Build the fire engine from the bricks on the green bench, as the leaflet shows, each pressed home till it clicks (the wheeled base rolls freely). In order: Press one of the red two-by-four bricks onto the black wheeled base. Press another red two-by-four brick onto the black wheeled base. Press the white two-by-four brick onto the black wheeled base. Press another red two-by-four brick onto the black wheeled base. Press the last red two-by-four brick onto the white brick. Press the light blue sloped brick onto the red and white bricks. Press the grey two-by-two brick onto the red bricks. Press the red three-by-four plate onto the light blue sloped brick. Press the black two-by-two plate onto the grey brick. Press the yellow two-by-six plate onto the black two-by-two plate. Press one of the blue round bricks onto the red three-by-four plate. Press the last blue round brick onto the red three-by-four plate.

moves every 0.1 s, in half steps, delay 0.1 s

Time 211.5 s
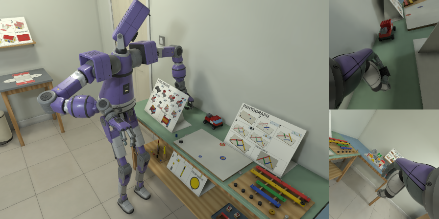C529 R463670480523591466570460440042t515518624i524575625m506576625r490540566e360634518 L553734685482597484409491541016t518475607i518433607m506456564r490458556e525612704

L566436433509470523500
L565446430511466515500t500496497
L558460431510466508500
L555470438512464501500
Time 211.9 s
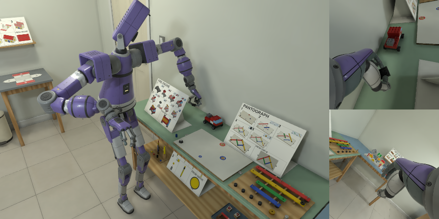C529 R463671480523591466570460440042t515518624i524575625m506576625r490540566e360634518 L565722673472595485406475522016t518475607i518433607m506455563r490456555e524606705

L556478441511458494500
L559482435511452488500
L559488435508448481500
L555498445507448477500
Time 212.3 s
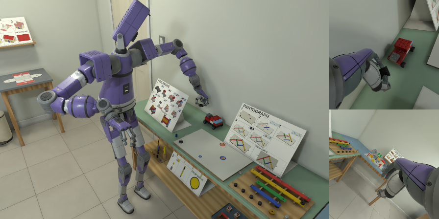C529 R463671480523591466570460440042t515518624i524575625m506576625r490540566e360634518 L579716657482597485403480486016t518475607i518433607m506455562r490456555e528614701

L549508456503450476500
L540520468501452476500
L529530482498464479500
L516538491499476485500
